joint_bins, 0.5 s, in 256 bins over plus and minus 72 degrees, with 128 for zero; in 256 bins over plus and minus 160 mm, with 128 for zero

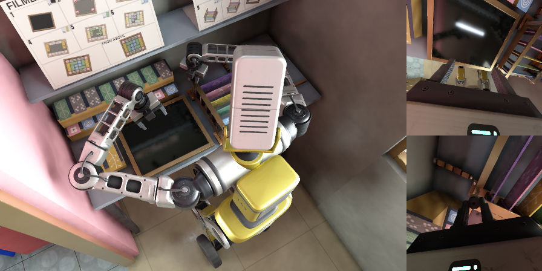R joints 83 27 -80 84 -105 92 -65, 533 -122 936, 15 -3 -99, -86 -50 -12, 25. L joints 97 50 -78 112 108 -94 65, 388 150 1048, -2 -21 -98, 0 -98 21, 85. Torso joints 393. Base. Camera -210 321 2049, 38 -25 -89, -57 -82 -1

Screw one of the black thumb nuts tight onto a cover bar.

123 127 136 127 123 133 233 1 128 128 128 128 128 128 128 198 128 128 128 128
